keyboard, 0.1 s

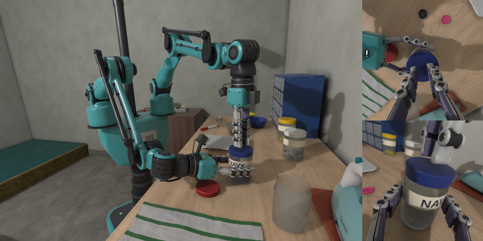R 176 299 548, 94 20 26, 27 0 -96, 68. L 172 212 547, 0 100 0, 74 0 68, 20. Camera 349, -1 25 97, 100 6 0

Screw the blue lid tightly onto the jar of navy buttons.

R> x9 L> q7 z40
